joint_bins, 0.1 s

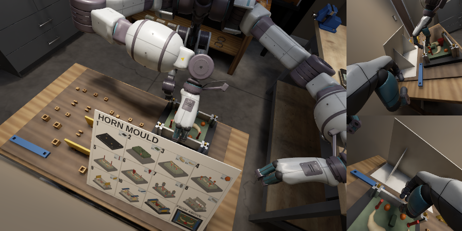R joints 136 27 -97 105 56 -87 93, 803 13 907, 7 -2 -100, 97 -23 7, 16, tips 21 40 153, 34 76 155, 10 76 155. L joints 121 40 -66 54 114 -83 -61, 930 301 956, 3 -13 -99, -26 96 -13, 8, tips 24 -38 133, 26 -79 135, 9 -54 93. Torso joints 277. Base. Camera 1135 -41 1494, -57 1 -82, -16 98 13

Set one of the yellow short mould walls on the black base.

133 136 127 135 132 128 127 43 128 128 128 128 128 128 128 128 128 128 128 128 128 128 128 128 18 128 128 128 128 128 128 128 128 128 127 128 128 128
